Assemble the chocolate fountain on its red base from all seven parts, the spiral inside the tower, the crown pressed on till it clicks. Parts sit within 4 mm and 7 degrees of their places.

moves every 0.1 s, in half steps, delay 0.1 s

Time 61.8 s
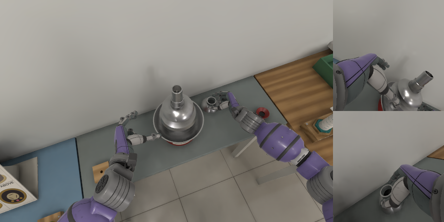C563 R540694362425558532539500592028t515516624i515576625m506544574r490540565e609655263 L473632306558553562574497433093t515507624i524399625m507399625r490460566e424624198

Rt500503500i500497500
hold
Rt500504500i500495500
Rt500499500i500495500
Rt501507499i501493499m500500499r500500499
Rt501516497i501486497m500500497r500500497
Rt502523495i502481495
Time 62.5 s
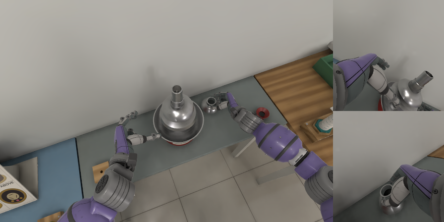C563 R540694362425558532539500592025t515518624i515572626m506544574r490540566e609655263 L473632306558553562574497433093t515507624i524399625m507399625r490460566e424624198

Rm500500497r500500497
Rt502523495i503478494m500500497r500500497
Rm500500497r500500497
Rm500500497r500500497
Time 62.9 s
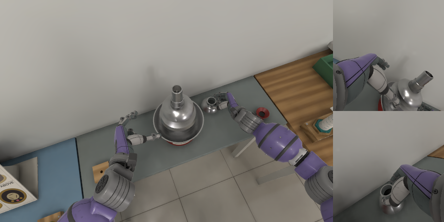C563 R540694362425558532539500592023t515520624i515572625m506544570r490540562e609655263 L473632306558553562574497433093t515507624i524399625m507399625r490460566e424624198

R500498500
R500482500m500500497r500501497
R500458500
R499432497m500500497r500501498
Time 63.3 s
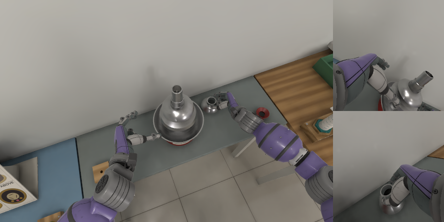C563 R540692362425558532539500592023t515520624i515572625m506544567r490540559e609655263 L473632306558553562574497433093t515507624i524399625m507399625r490460566e424624198

R501412494500498500500
R498400490500496500500m500501498r500501499
R497394488500496500500e523440506
R494390484500494500500
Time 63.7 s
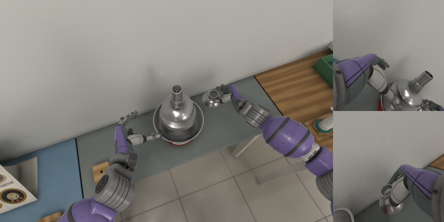C563 R539675361424557531538500593023t515520624i515572625m506544564r490542557e614647265 L473632306558553562574497433093t515507624i524399625m507399625r490460566e424624198

R493394481500494500500
R490394480500494500500
R488390479500494500500
R483396475500494500500
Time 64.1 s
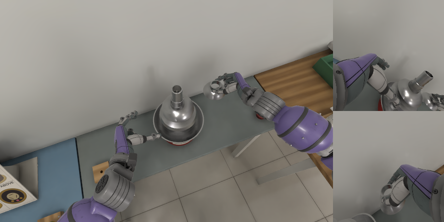C563 R537648356423557528534500594023t515520624i515572625m506545563r490542556e617632265 L473632306558553562574497433093t515507624i524399625m507399625r490460566e424624198

R480394473500494500500
R474400470500494500500
R470402469500494500500
R463404465500494500500
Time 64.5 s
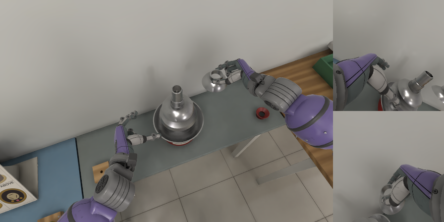C563 R533628351422557525530500595023t515520624i515572625m506545563r490542556e616623266 L473632306558553562574497433093t515507624i524399625m507399625r490460566e424624198

R454410461500494500500
R442422458500494500500
R431430455500494500500
R422454455500496500500
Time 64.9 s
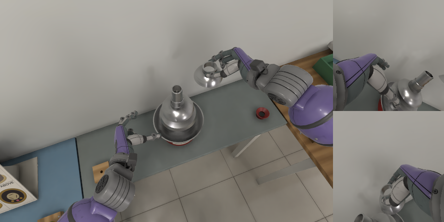C563 R523609342421557521526500597023t515520624i515572625m506545563r490542556e610613266 L473632306558553562574497433093t515507624i524399625m507399625r490460566e424624198

R418480458500496500500
R426502465e459486498
R438514476
R458516485502498501500
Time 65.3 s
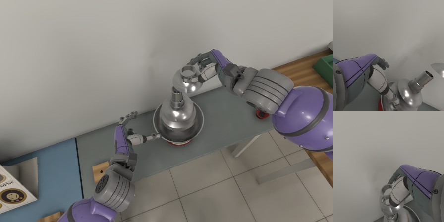C563 R506603333421558519523500597023t515520624i515572625m506545563r490542556e599608266 L473632306558553562574497433093t515507624i524399625m507399625r490460566e424624198

R474514490
R488508497
hold
hold
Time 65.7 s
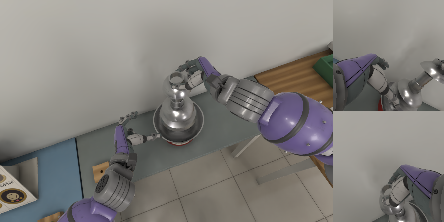C563 R500606331420557519522499597023t515520624i515572625m506545563r490542556e595608266 L473632306558553562574497433093t515507624i524399625m507399625r490460566e424624198

hold
R501518498
R501536498
R502544501
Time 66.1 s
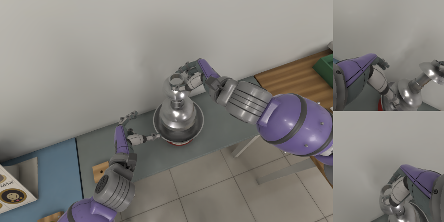C563 R500609331420557519522500597023t515520624i515572625m506545563r490542556e595609267 L473632306558553562574497433093t515507624i524399625m507399625r490460566e424624198

R500542500
R500540500
R500542500
R500536500
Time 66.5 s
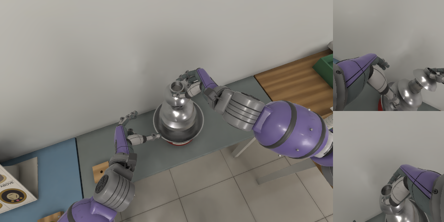C563 R500618331420557519522499597023t515520624i515572625m506545563r490542556e598614268 L473632306558553562574497433093t515507624i524399625m507399625r490460566e424624198

R500534500
R500528500
R500528500
R500526500
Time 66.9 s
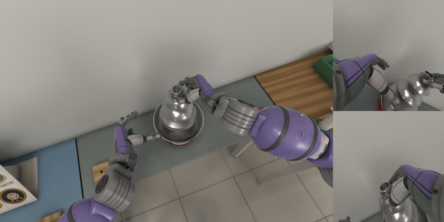C563 R500626331420557519522499597023t515520624i515572625m506545563r490542556e599619268 L473632306558553562574497433093t515507624i524399625m507399625r490460566e424624198

R501522498
hold
R500502500
hold
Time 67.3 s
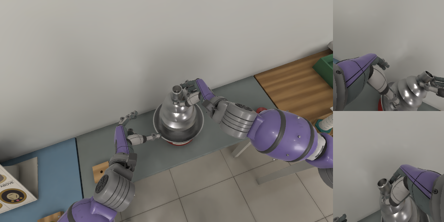C563 R500629331420557519522499597023t515520624i515572625m506545563r490542556e600620269 L473632306558553562574497433093t515507624i524399625m507399625r490460566e424624198

hold
hold
Rt500517496i502483496r500501500
R500498500t500506499i501494499
Rt500499500i500501500r500499500
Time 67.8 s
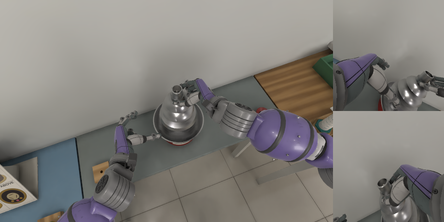C563 R500628331420557519522500597024t515520624i515572625m506545563r490543556e600620269 L473632306558553562574497433093t515507624i524399625m507399625r490460566e424624198

Rt500499500i500501500r500499500
Rt500498500i500501500
Rt500498500i500502500
Rt500495500i500506500m500500502r500500501
Rt500492500i500509500m500499505r500499505
Rt500494500m500498507r500498506
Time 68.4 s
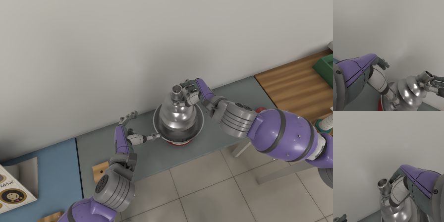C563 R500628331420557519522500597030t515516624i515576626m506545564r490542556e600620269 L473632306558553562574497433093t515507624i524399625m507399625r490460566e424624198

Rm500499507r500498506
Rm500500505r500500505
R507496499m500501503
R521486497
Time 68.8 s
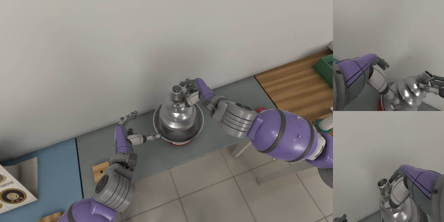C563 R500628331420557518522500597038t515510624i515583626m506543573r490540565e600620268 L473632306558553562574497433093t515507624i524399625m507399625r490460566e424624198

R536480495m500500501r500500501
R547478493
R561492497498502499500t500495500i500505500
R574520508497504497500t500491500i500509500
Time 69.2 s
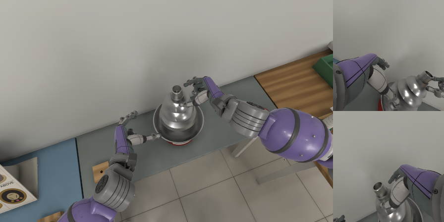C563 R507625330420557519522499597039t515510624i515583626m506544574r490540566e606619268 L473632306558553562574497433093t515507624i524399625m507399625r490460566e424624198

R584544515496504494500
R585556517497506492500t500496500
R584558519497510492500e557518482
R586562520495510491500e553516481
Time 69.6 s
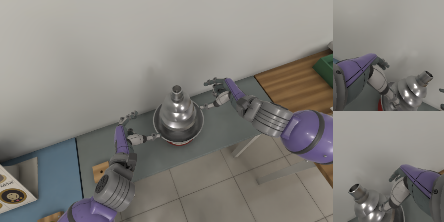C563 R526634333424561521527500596052t515501624i515592626m506543574r490540566e623624263 L473632306558553562574497433093t515507624i524399625m507399625r490460566e424624198

R585560517494510489500e550516479
R585562517496510489500e545518479
R583564516496510489500
R583564516496510489500
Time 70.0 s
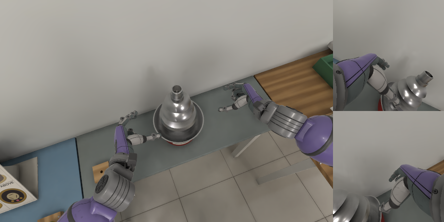C563 R543646336429567524534501594052t515501624i515592626m506543574r490540566e631627260 L473632306558553562574497433093t515507624i524399625m507399625r490460566e424624198

R585564515496510489500
R584562515496510489500
R584564515496510489500
R582564514495510491500
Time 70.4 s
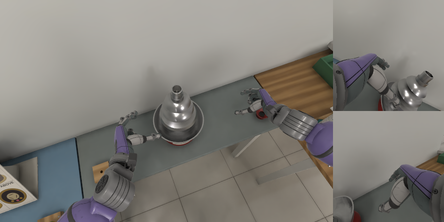C563 R562660339437573527541501591052t515501624i515592626m506543574r490540566e639631254 L473632306558553562574497433093t515507624i524399625m507399625r490460566e424624198

R584566513496512489500
R585564511496512489500
R582562509495510491500e523508480
R580562508495508491500
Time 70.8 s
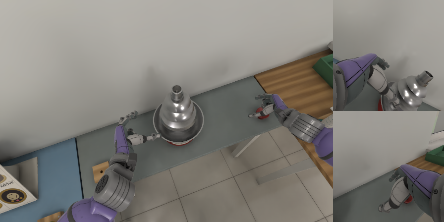C563 R580674342445578530548501588052t515501624i515592626m506543574r490540566e645635249 L473632306558553562574497433093t515507624i524399625m507399625r490460566e424624198

R570556506497508492500
R559548505498506495500
R547536504499504497500
R530524503
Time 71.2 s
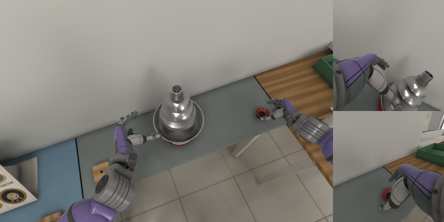C563 R597687343451582530553500585052t515501624i515592626m506543574r490540566e649638245 L473632306558553562574497433093t515507624i524399625m507399625r490460566e424624198

R517514501
R507506499
hold
R500500500
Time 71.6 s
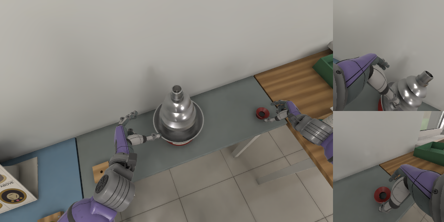C563 R600690344451582531553500585052t515501624i515592626m506543574r490540566e650639244 L473632306558553562574497433093t515507624i524399625m507399625r490460566e424624198

hold
R497506503t500505500i500496500
R489520504
R486532507i500496500
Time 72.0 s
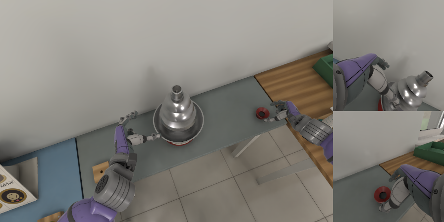C563 R600691344451582531553500585048t515504624i515590626m506543574r490540566e650639245 L473632306558553562574497433093t515507624i524399625m507399625r490460566e424624198

R485538508t500506500i500494500
R485534508t500501500i500499500
R490526507t500505500i500496500
R492518503t500509500i500491500
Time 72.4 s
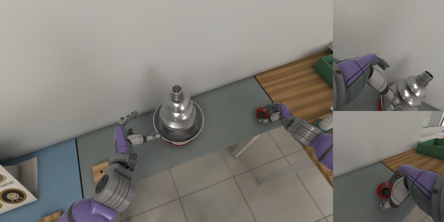C563 R597699345451582531553500585041t515508624i515586626m506543574r490540566e647642247 L473632306558553562574497433093t515507624i524399625m507399625r490460566e424624198

Rt500511500i500489500
Rt501505500i501495500
R500504500t501515498i501486498m500500497r500500497
Rt502523495i503478495
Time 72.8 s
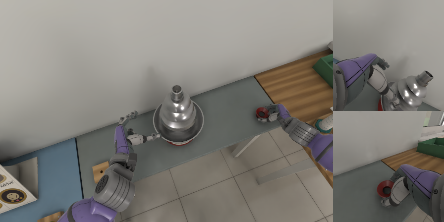C563 R596700346451582531553500585027t515518624i515576626m506543573r490540566e645644248 L473632306558553562574497433093t515507624i524399625m507399625r490460566e424624198

Rt502528492i503474492m500500497r500500497
Rm500500497r500500497
Rt501526493i502475493m500500497
Rt500517496i501483496m500500497r500500497
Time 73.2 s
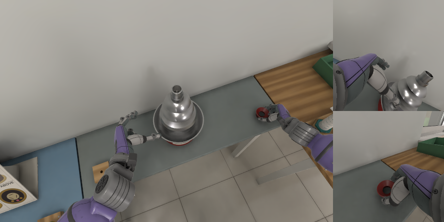C563 R596700346451582531553500585022t516521624i515573625m506544568r490540561e645644248 L473632306558553562574497433093t515507624i524399625m507399625r490460566e424624198

Rt500512498i501488498m500500497r500501497
R500498500t501516497i502484497m500500497
R498484499t501513498i502488498m500500497r500501497
R494464499
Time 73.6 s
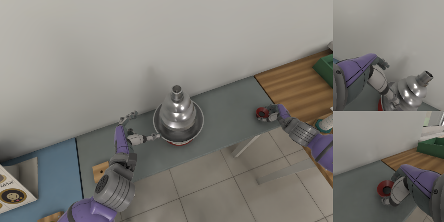C563 R596699346451582531553500585023t515520624i515573625m506544565r490542558e646643248 L473632306558553562574497433093t515507624i524399625m507399625r490460566e424624198

R478442499500498500500t500513498m500501498r500501498e503470503
R462428496501496498500
R448420493499492497500
R439418494498488499500
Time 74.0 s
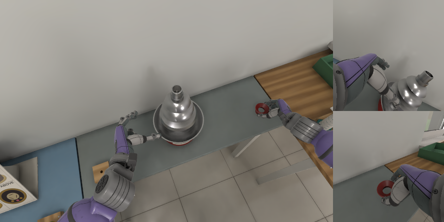C563 R589685345451582529551500586024t515520624i515573625m506545563r490543556e645637249 L473632306558553562574497433093t515507624i524399625m507399625r490460566e424624198

R433416493500486500500
R434420491500484500500
R432420490499484502500
R432420490499484502500
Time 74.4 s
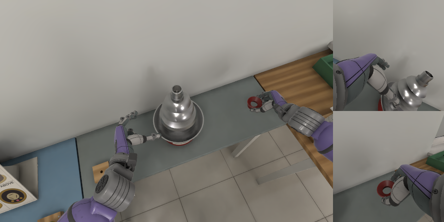C563 R574667343448582523541500591024t515520624i515573625m506545563r490543556e641631253 L473632306558553562574497433093t515507624i524399625m507399625r490460566e424624198

R427420490500484500500
R427420490500484500500e463460523
R427422490500484500500
R427424490500484500500
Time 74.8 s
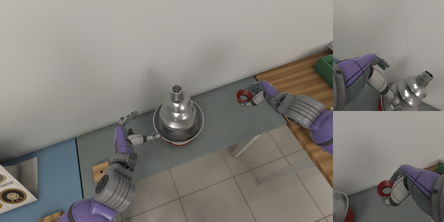C563 R560652341445582518531500595024t515520624i515573625m506545563r490543556e635625257 L473632306558553562574497433093t515507624i524399625m507399625r490460566e424624199

R425426490500484500500
R424426489500484500500
R424428489500484500500
R421430490502486501500
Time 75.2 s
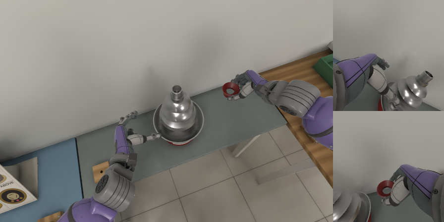C563 R544635339444582511519500598024t515520624i515573625m506545563r490543556e624617262 L473632306558553562574497433093t515507624i524399625m507399625r490460566e424624199

R419432489502486501500
R419436489500484500500
R414436486500484500500
R412440486500486500500
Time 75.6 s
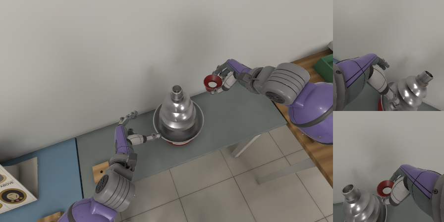C563 R526621336443582504507500600024t515520624i515573625m506545563r490543556e610610265 L473632306558553562574497433093t515507624i524399625m507399625r490460566e424624199

R415448485502488501500
R416458485502488501500
R426478488500492500500
R437492488500494500500
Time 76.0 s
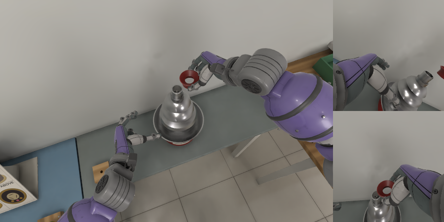C563 R506610332443582498497500600024t515520624i515573625m506545563r490543556e587603264 L473632306558553562574497433093t515507624i524399625m507399625r490460566e424624199

R460508492
R481516498
R496514500t502513497r500501500
hold
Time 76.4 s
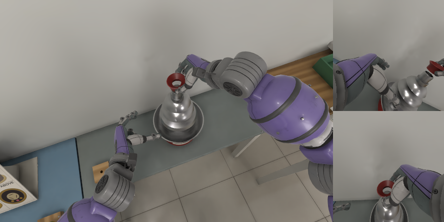C563 R500612331443582498496500600024t515520624i515573625m506545563r490543556e583603264 L473632306558553562574497433093t515507624i524399625m507399625r490460566e424624199

R500500500
hold
hold
R500508500
R501516498
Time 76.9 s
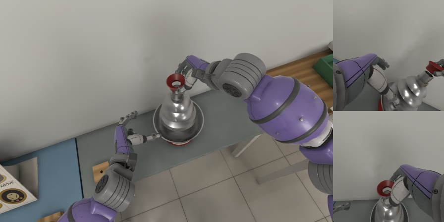C563 R500613331443582498496500600024t516520624i515573625m506545563r490543556e583603264 L473632306558553562574497433093t515507624i524399625m507399625r490460566e424624199

R500520500
R500518500
R500516500
R500514500
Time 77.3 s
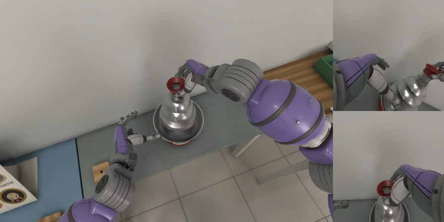C563 R500617331443582498496500600024t516520624i515573625m506545563r490543556e585605265 L473632306558553562574497433093t515507624i524399625m507399625r490460566e424624198

R500510500
hold
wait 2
Rt500507499i501493499
Rt500501500i500499500
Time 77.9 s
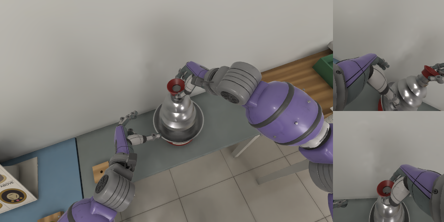C563 R500618331443582498496500600024t516520624i515573625m506545563r490543556e585606265 L473632306558553562574497433093t515507624i524399625m507399625r490460566e424624198

Rt500499500i500501500
Rt500499500i500502500
Rt500498500i500502500
Rt500498500i500502500
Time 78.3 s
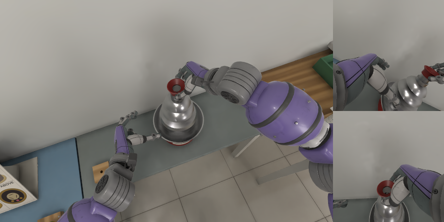C563 R500618331443582498496500600027t515518624i515575625m506545563r490543556e585606265 L473632306558553562574497433093t515507624i524399625m507399625r490460566e424624199

Rt500492500i500507500m500499504r500498503
Rt500489500i500511500m500499506r500499505
Rm500500506r500499505
Rm500500506r500499506
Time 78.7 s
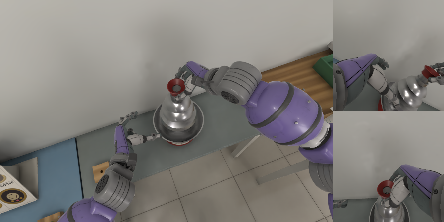C563 R500618331443582498496500600037t515511624i515583626m506544566r490542559e585606265 L473632306558553562574497433093t515507624i524399625m507399625r490460566e424624199

Rm500500505
Rm500500504r500499504
R504492500
R513478501
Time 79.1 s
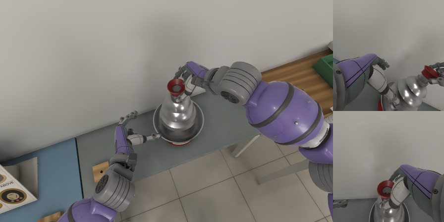C563 R500618331443582498496500600044t515506624i515587625m506544573r490541565e585606265 L473632306558553562574497433093t515507624i524399625m507399625r490460566e424624199

R522464501
R524456500
R522460501
R515468500
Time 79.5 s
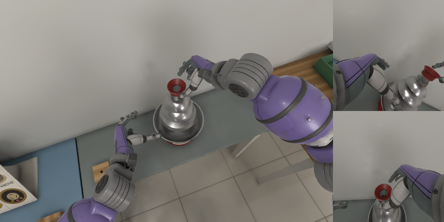C563 R503612331443582498496500600045t515506624i515587625m506544574r490541566e586603264 L473632306558553562574497433093t515507624i524399625m507399625r490460566e424624199

R509482500
hold
hold
hold
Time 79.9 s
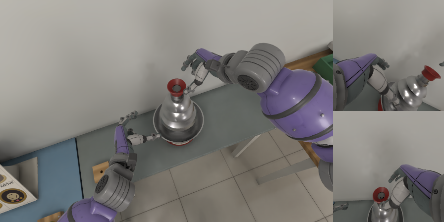C563 R506607331443582498496500600045t515506624i515587625m506544574r490541566e587601264 L473632306558553562574497433093t515507624i524399625m507399625r490460566e424624198

Rt503501501i500503500m500500501
R500500500t527517500i501515498m499501515r500499505
Rt550541488i505536488m498524543r499504528
Rt550564470i508542481m497575545r495541552
Rt522573456i509534479m499605509r493594532
